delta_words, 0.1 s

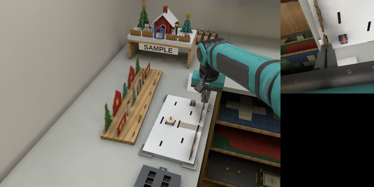R 240 614 778, 6 98 17, -94 0 34, 2. Camera 1497, -1 60 80, 100 1 0

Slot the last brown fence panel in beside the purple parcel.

R down 2 close 2
